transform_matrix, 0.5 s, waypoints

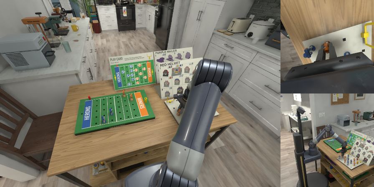R 447 -272 58, -1 17 -99, 100 7 1, 14. Base. Head -14 44. Camera 21 132 726, 70 -18 -69, -25 -97 0
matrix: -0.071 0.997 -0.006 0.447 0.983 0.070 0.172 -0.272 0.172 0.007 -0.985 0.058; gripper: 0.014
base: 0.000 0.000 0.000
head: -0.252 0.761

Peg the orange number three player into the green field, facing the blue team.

matrix: -0.053 0.999 -0.003 0.451 0.984 0.053 0.168 -0.265 0.168 0.006 -0.986 0.090; gripper: 0.000
